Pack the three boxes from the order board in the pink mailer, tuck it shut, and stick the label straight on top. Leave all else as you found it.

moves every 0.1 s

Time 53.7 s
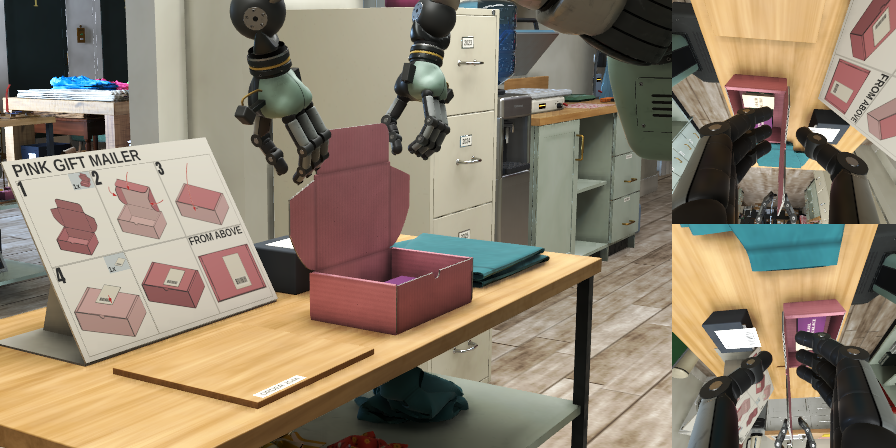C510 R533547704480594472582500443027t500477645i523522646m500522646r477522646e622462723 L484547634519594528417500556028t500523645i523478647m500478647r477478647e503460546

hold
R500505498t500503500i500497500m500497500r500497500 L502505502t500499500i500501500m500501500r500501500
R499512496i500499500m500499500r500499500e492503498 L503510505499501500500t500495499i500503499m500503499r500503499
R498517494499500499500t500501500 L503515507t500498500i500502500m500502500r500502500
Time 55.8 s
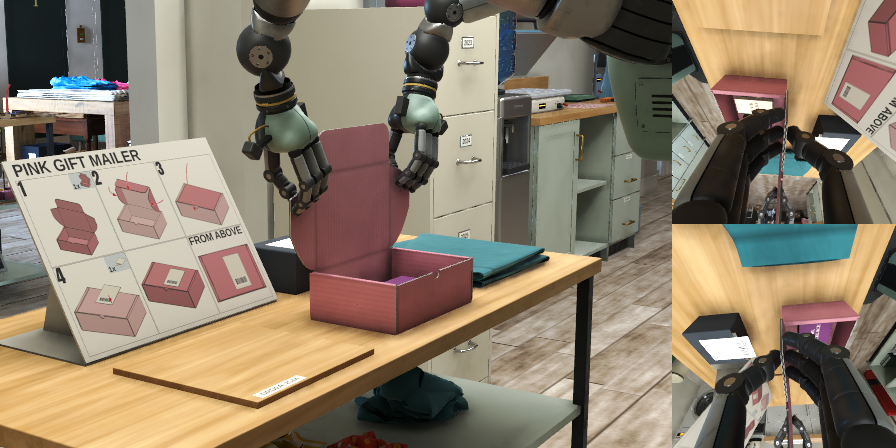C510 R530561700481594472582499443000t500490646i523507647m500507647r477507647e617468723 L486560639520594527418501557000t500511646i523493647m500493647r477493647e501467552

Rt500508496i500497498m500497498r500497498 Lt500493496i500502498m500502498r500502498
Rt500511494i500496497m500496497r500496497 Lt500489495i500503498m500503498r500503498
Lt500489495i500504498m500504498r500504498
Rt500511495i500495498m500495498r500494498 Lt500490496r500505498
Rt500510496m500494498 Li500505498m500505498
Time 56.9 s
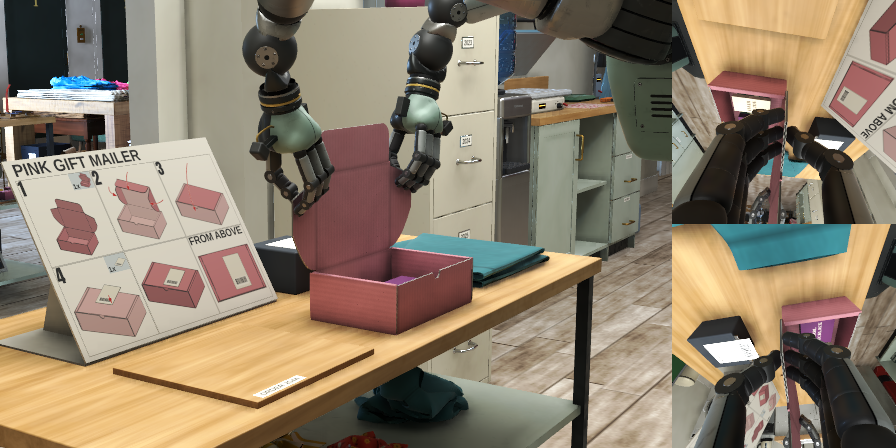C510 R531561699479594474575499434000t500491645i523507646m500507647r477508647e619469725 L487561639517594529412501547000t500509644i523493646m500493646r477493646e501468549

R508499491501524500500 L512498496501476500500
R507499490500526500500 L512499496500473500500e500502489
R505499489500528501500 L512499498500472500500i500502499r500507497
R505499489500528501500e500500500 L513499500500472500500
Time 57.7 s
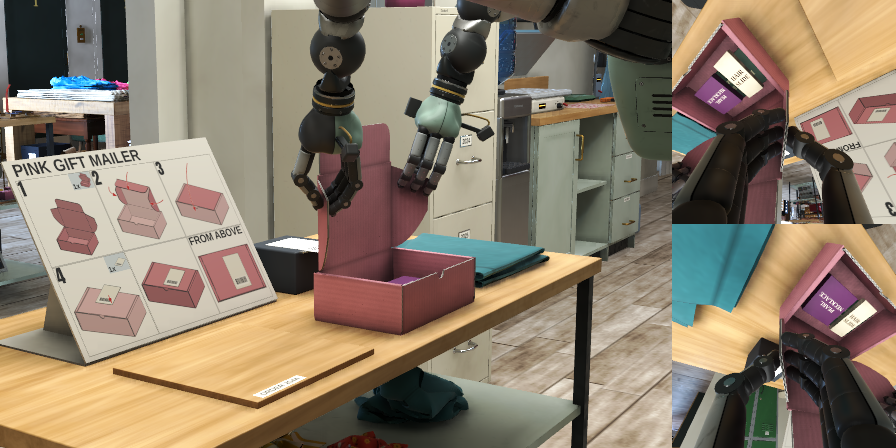C510 R535561691467594499503500400000t500491645i523506646m500507646r477507647e621470726 L496561637490594532405501468000t500509645i523493646m500493646r477493646e500469544

R499499487500527500500 L512499505500473500500
R497499487500528500500e472494486 L511499507500473500500
R496499487501527500500e469493483 L511499507500473500500
R495499488501527500500e468495481 L510499508500473500500
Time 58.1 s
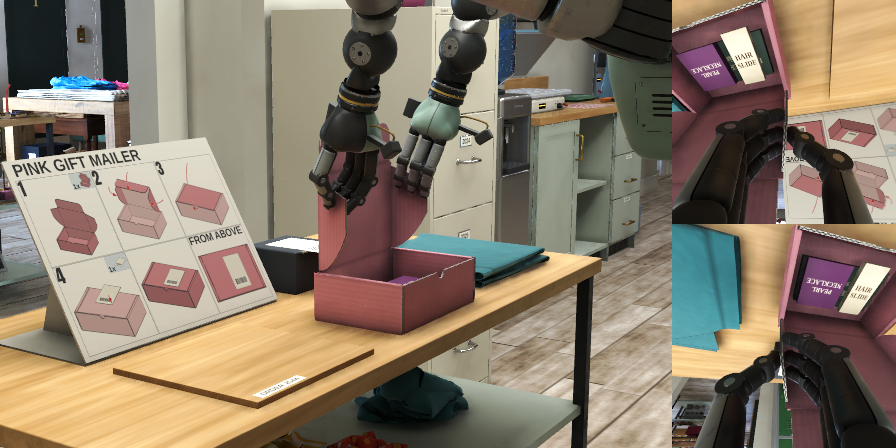C510 R534561687470594512462500407000t500491645i523507646m500507647r477507647e610468720 L500560640478594524426500433000t500509645i523492646m500493646r477494646e501468554

R494499488500528501500e468496479 L509499509500473501500i500504499r500504498
R493499489500528501500e468489474 L508499510500472501500e510491540
R493499490500526500500e470482470 L507499510500474500500e514484539
R494499492500522500500e475483471 L506499509500478500500e516483534
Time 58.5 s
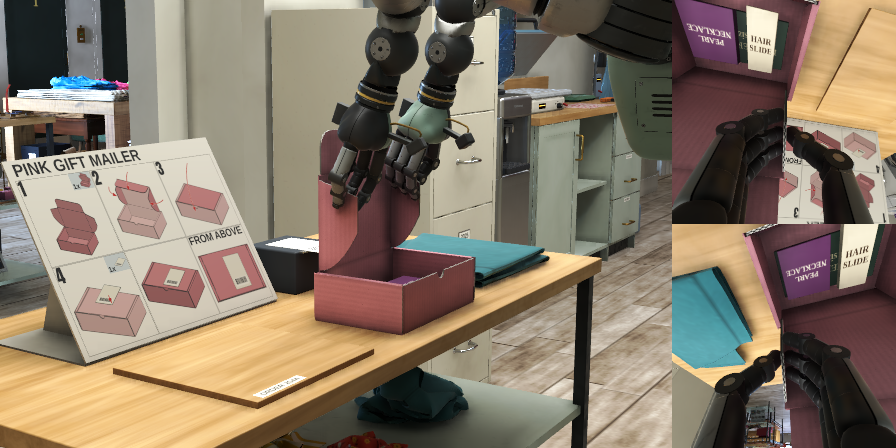C510 R531561683477594524428500431000t500491645i523507647m500507647r477506646e598463710 L503560644470594513460500408000t500509645i523492646m500493646r477494646e505463570

R495499493501516500500t500508497i500497499m500497499r500497499e481492479 L505499507500483500500t500492497i500503499m500503499r500503499e514486527
R497498495501509500500t500503499i500499500m500499500r500499500 L503499504500491500500t500497499i500501500m500501500r500501500e509492516
R499499497500503500500t500499500i500500499m500501500r500501500 L502499502t500501500i500499500m500499500r500499500e503498507
R500499499i500500499
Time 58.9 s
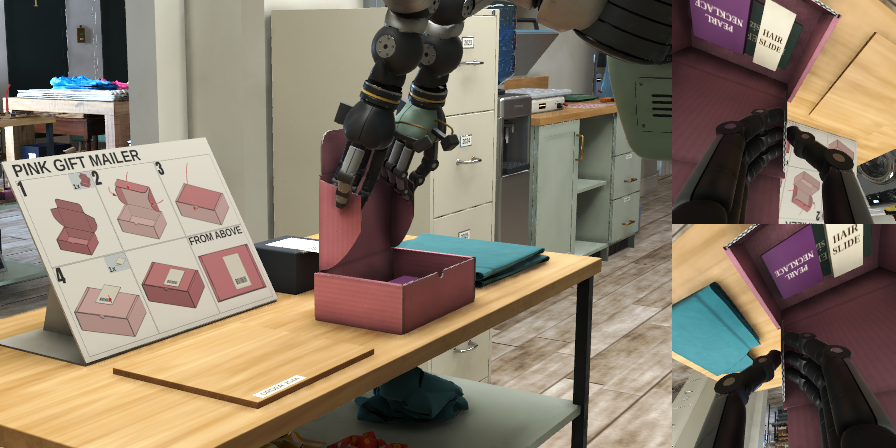C510 R530561682482594528418501443000t500489646i523508647m500507647r477506647e593461704 L504560645468594508475500403000t500511645i523492647m500493646r477494646e509459577

Ri500501500m500501500r500502500 L501499500500500500500i500499500m500499500r500498500
Rt500500499m500502500r500502500 Lt500500499i500498500m500498500r500498500
Rt500498499i500504500m500504500r500504500 Lt500502499i500496500m500496500r500496500
Rt500495499i500507500m500507500r500507500 Lt500505499i500495500m500494500r500494500
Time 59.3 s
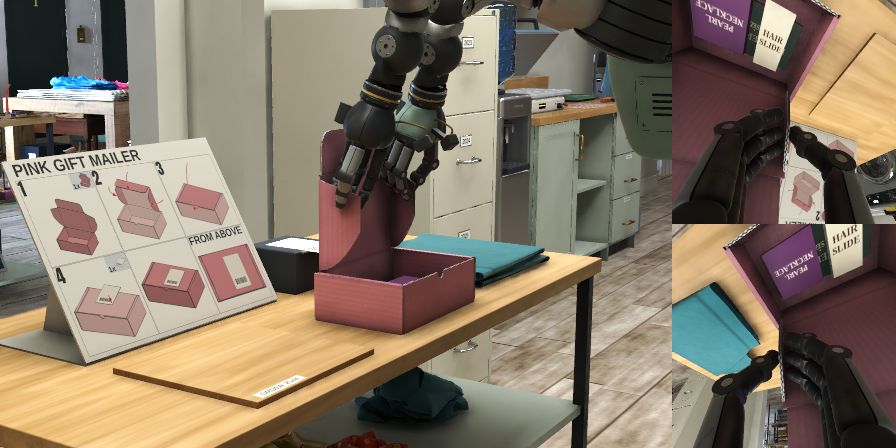C510 R530561682482594528418501443005t500487646i523509647m500509647r477508646e593461704 L504560645468594508475500403005t500513645i523490646m500491646r477492646e509459577

R501499499t500495499i500506500 Lt500505499r500492501
Rt500496499 Li500497500r500492501
Rt500498499 Lm500498500r500493501
Rr500501500
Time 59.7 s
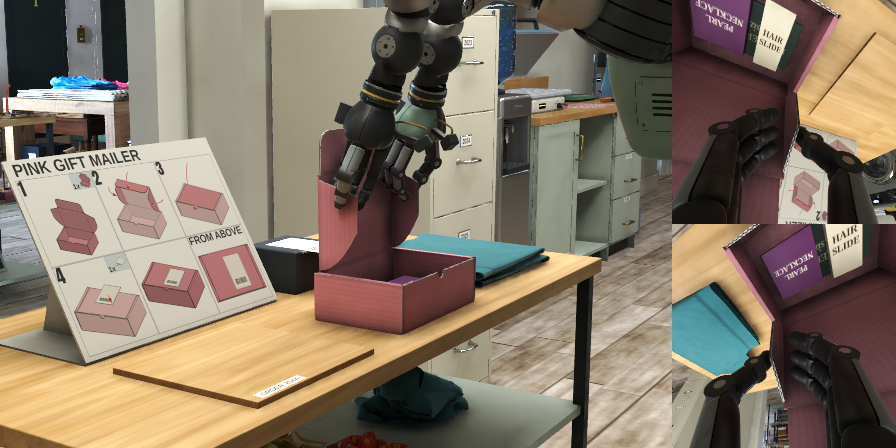C510 R530561682482594528418501443017t500480645i523515647m500515647r477514647e593461704 L504560645468594508475500403016t500519645i523486646m500486646r477485646e509459577

Rt500501499
Lt500495498i500503499m500502499r500502499
Rt500503499 Lt500490497i500505499m500504499r500505499
R501498499500499500500t500499500i500504500m500504500r500504500 L502498499500501500500t500489497i500505499m500505499r500506499
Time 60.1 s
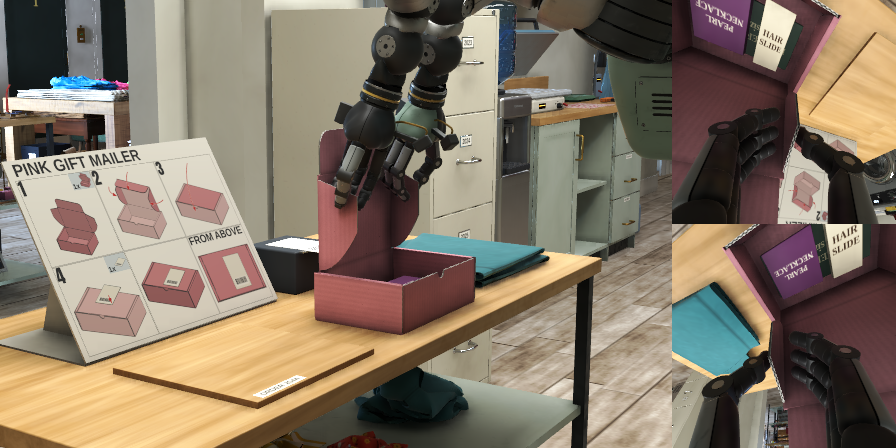C510 R530561682482594528418501443018t500480645i523515647m500515647r477515647e593461704 L504560645468594508475500403015t500519645i523486646m500486646r477484646e509459577

R504493499500494500500 L502494496500506500500t500493498i500501500m500502500r500502500
R508487500500489500500 L503487493500511500500t500501500i500495501m500496501r500497501
R513479500500484500500r500502500 L505478489500516500500t500507501i500492501m500492501r500493501
R515473501498481500500t500498500i500502500m500502500r500503500 L506472487500518499500t500505502i500495501m500495501r500496501
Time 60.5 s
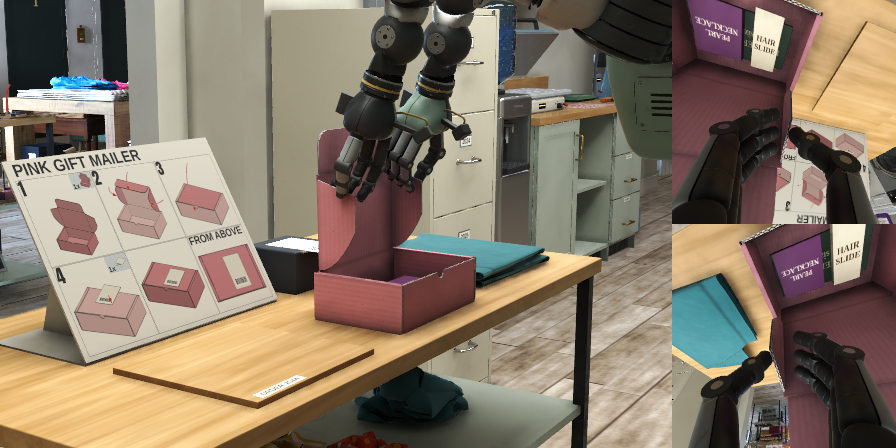C510 R533556682478594524428501431023t500478645i523519647m500519647r477518647e599457708 L504555643470594513460500409012t500515644i523486646m500486646r477485646e508456569

R515473503494485499500t500494500i500506500m500506500r500506500 L506471489502512497500t500507501i500495500m500494500r500495500
R513478508491493498500t500492500i500509500m500509500r500509500 L504473493504504493500i500495500m500495500r500496500
R509486513486502496500e529503518 L502477499506493488500i500496500
R506494517481509494500e524510517 L501481504508483485500e497503481
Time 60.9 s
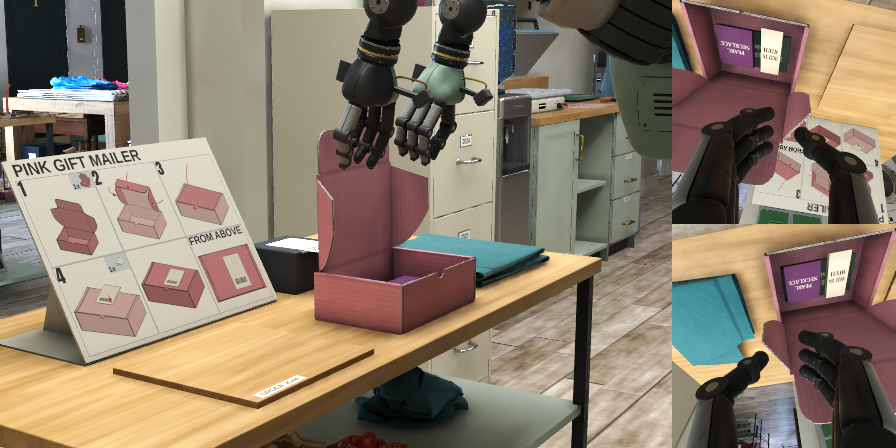C510 R538547685478597508437492423036t500472645i523526647m500526647r477526647e614455717 L506543640481596521454511412024t500521645i523480647m500480646r477480646e507453556

R505498519478513493500e520515516 L501484506508478483500e497505484
R505499518478514493500 L503484507508477482500
R506499518478515493500 L503484507509476482500
R506498517479515493500 L503484506509476482500
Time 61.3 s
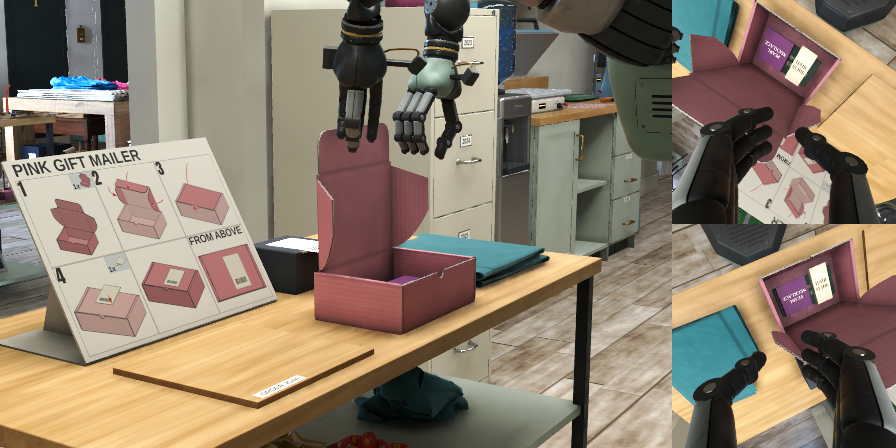C510 R540546693487597479421477443040t500470645i523528647m500528647r477528647e622462724 L507536644497595530493530405026t500522645i523479647m500479646r477479646e505457548

R506499518478515493500 L502484506509476482500
R505500517478514493500 L502485506509477482500
R505501517478515493500 L502485507510477482500
R504503516478515493500 L502487508509477483500e497512485
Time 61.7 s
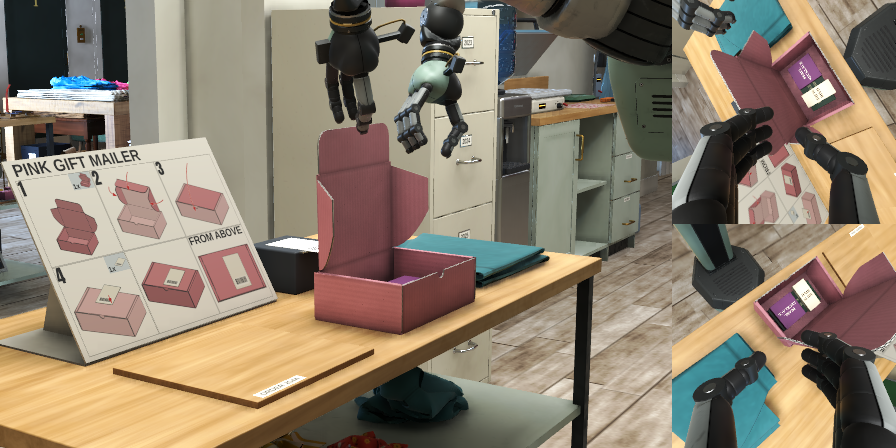C510 R542546700489586451408472472040t500470645i523528647m500528647r477528647e626471727 L508530647509589544536539415026t500522645i523479647m500479646r477479646e503463540

R501507514477515493500 L501489511508478483500
R498512511476516493500 L499492515508480485500
R494518509475517492500 L497496518508481486500
R492521507475517492500 L496498519507482486500
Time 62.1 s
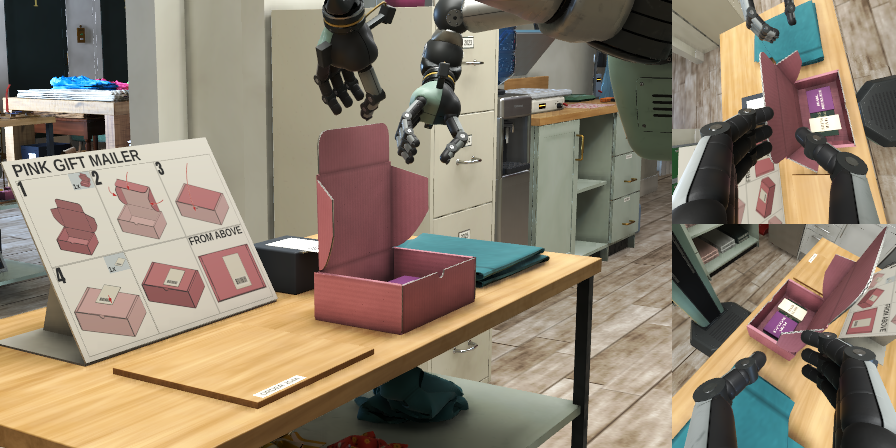C510 R541550705484568429403477500040t500470645i523528647m500528647r477528647e624483729 L507526653512582556566536434026t500522645i523479647m500479646r477479646e501469537

R492522506476516493500 L495498519507483487500
R493521505477516493500 L496498518507484488500
R495517504481513494500 L498498515506486490500
R497513502485510495500 L499498511504489492500
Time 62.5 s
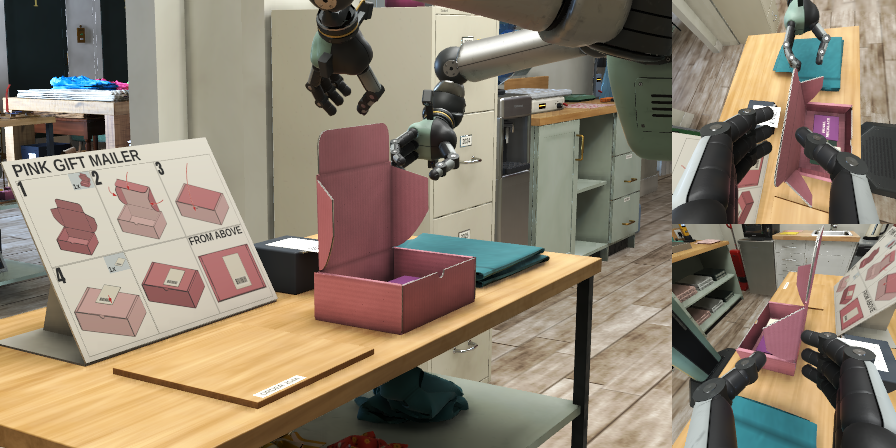C510 R537560708470540413405497531040t500470645i523528647m500528647r477528647e621499729 L504526662511573568588525459026t500522645i523479647m500479646r477479646e500475538

R498506500492506498500 L500498506503495496500
L500499501
hold
L501499498500500500500
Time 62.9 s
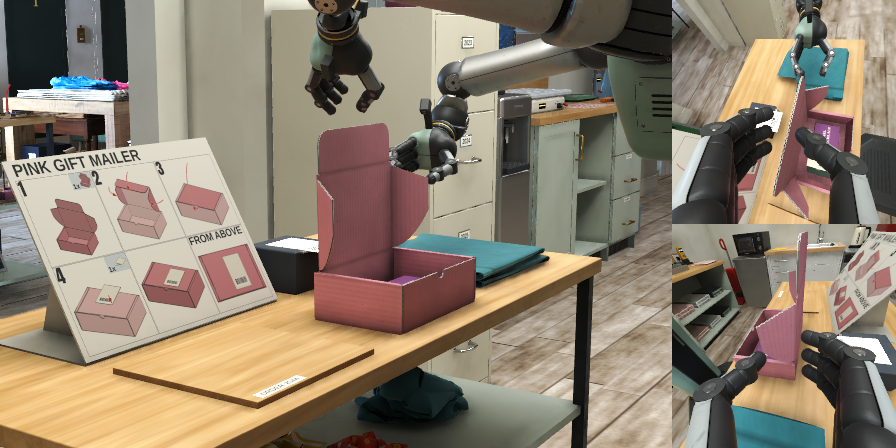C510 R536561708466534412407501536040t500470645i523528647m500528647r477528647e621503728 L504526664510571570590523463026t500522645i523479647m500479646r477479646e499476538

hold
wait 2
R501499498
R501499497
hold
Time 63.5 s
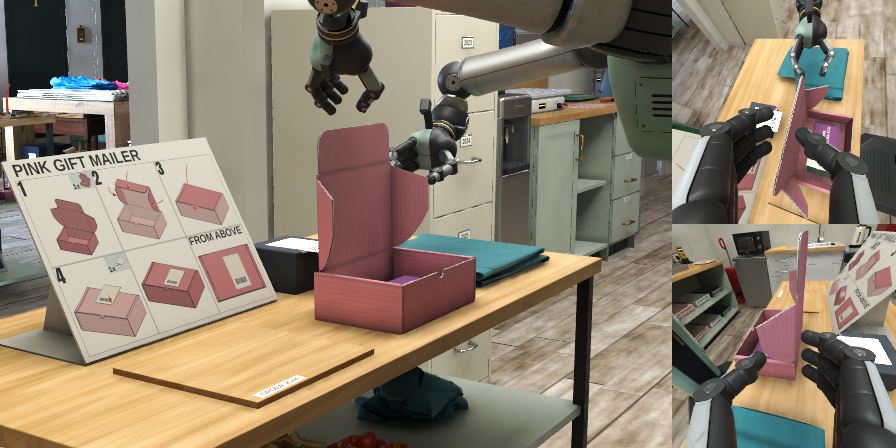C510 R536561708466534412407501536040t500470645i523528647m500528647r477528647e622503728 L504526664510571570590523464026t500522645i523479647m500479646r477479646e499476538

hold
hold
L502504499
L503509498t500497499i500502500m500501500r500501500e500501501
L504514498t500499500i500501500
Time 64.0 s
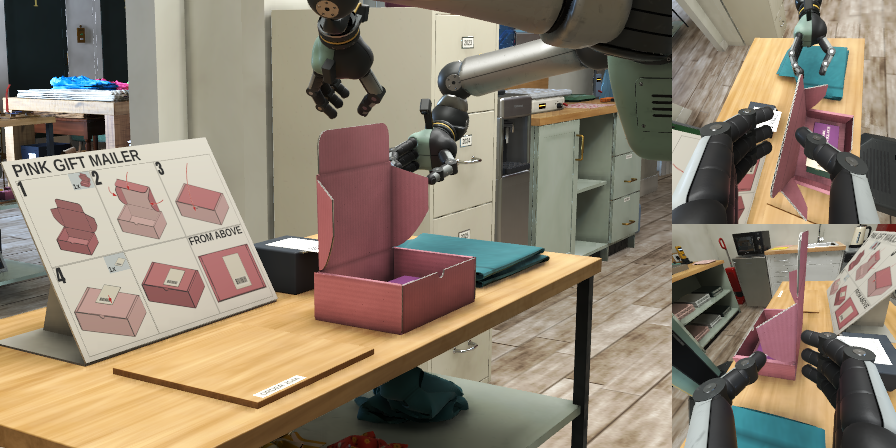C510 R536561708466534412407501536040t500470645i523528647m500528647r477528647e622503728 L505528664510571570590523463026t500522645i523479647m500479646r477479646e499477538

L504516498t500499500m500501500r500501500
L504517498501500500500t500496499i500502499m500502499r500502499
L503516498t500498500i500503500m500502500r500502500
L501513498t500496500i500505500m500504500r500504500
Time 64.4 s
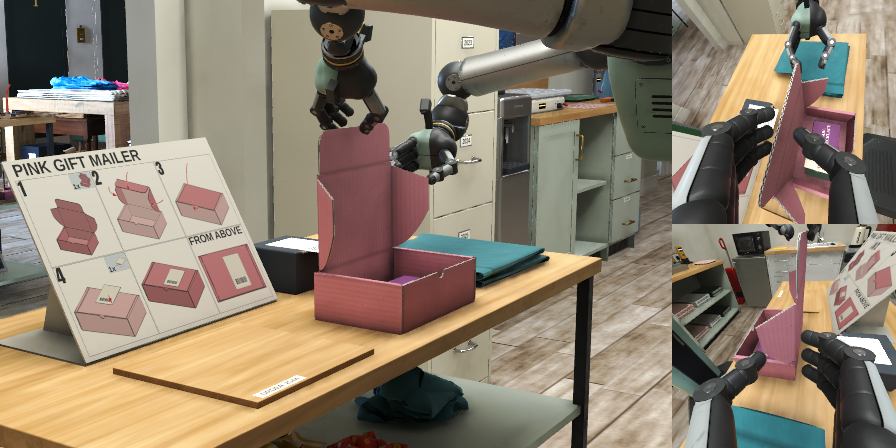C510 R536561708466534412407501536040t500470645i523528647m500528647r477528647e622503728 L506535664510571570590523464021t500519644i523482646m500481646r477481646e499480538

L501509499t500497501m500503501r500503501
L501504499m500504500r500504500
Lt500498500m500501500r500501500
Lt500494498i500504499m500503499r500503499
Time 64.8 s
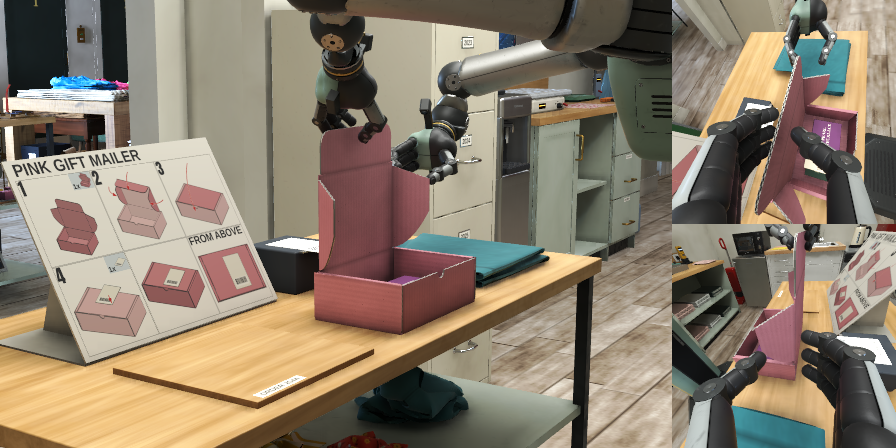C510 R536561708466534412407501536040t500470645i523528647m500528647r477528647e622503728 L506538664510570570590523464015t500517645i523485646m500484646r477484646e499482538

Lt500498500i500502500m500502500r500503500
Lt500496500i500504500m500504500r500504500
Lt500497501i500504501m500504501r500504501
Lt500496500m500504500r500504500
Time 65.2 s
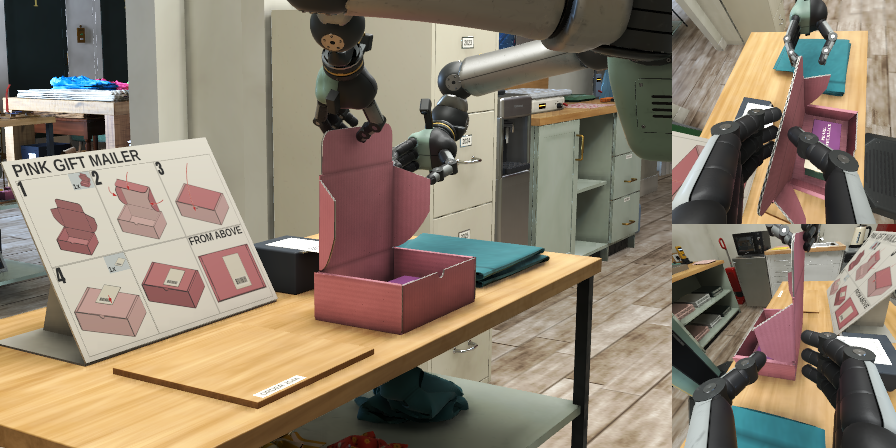C510 R536561708466534412407501536040t500470645i523528647m500528647r477528647e622503728 L506538664510570570590523464009t500514644i523488646m500487646r477487646e499482538

Lt500496500i500505500m500505500r500505500
Lt500496500i500506500m500505500r500506500
Lt500496500m500505500r500505500
Lt500501500m500502500r500501500
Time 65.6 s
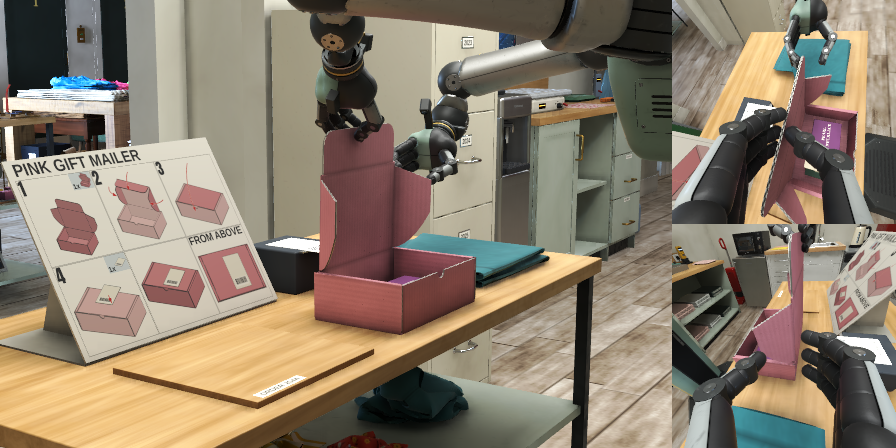C510 R536561708466534412407501536040t500470645i523528647m500528647r477528647e622503728 L506538663510570570590523464001t500510645i523494647m500491647r477492647e499482538

Lt500497498i500501499m500502499r500502498
Lt500492496i500503498m500503498r500504497
Lt500489495i500504497m500505497r500506497
hold
hold
Li500502499
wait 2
L500499498
hold
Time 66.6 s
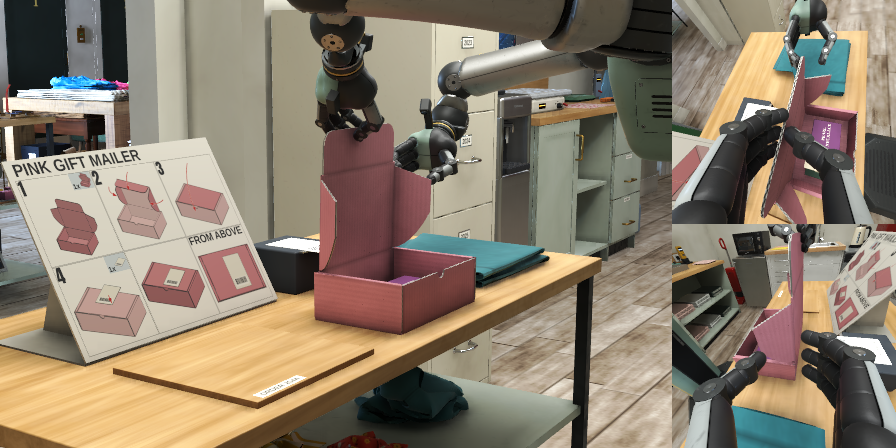C510 R536561708466534412407501536040t500470645i523528647m500528647r477528647e622503728 L506538663510570570590523464000t500508644i523496645m500492646r477492646e499482537

hold
hold
L504499497503501505500
L507500495506503510500
